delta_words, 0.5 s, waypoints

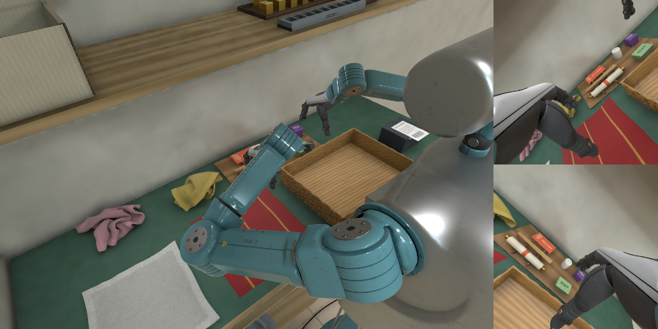R 195 584 846, 0 100 0, -56 0 83, 96, tips 15 -12 123, 21 106 124, 4 106 125. L 9 612 641, -2 100 1, 56 2 -83, 82, tips 16 2 125, 21 -93 127, 4 -97 125. Base. Camera 794, -4 66 75, 100 6 0

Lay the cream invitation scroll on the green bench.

R right 0 tipaway 0 L right 11 down 38 away 96 tipaway 2 tipleft 1 close 19t500490500i500507499m500511500
